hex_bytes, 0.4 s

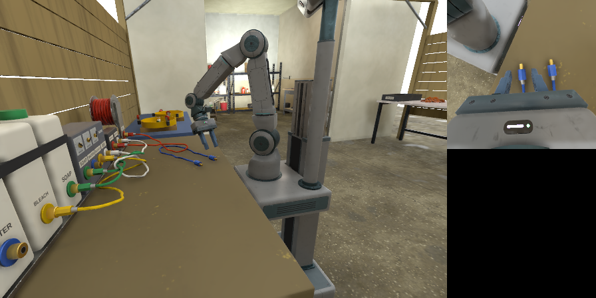R -66 279 890, 33 87 -37, -75 0 -66, 42. Base. Camera 350, -1 32 95, 100 3 0

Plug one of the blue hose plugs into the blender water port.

71280398F81881F7C39DB800800800
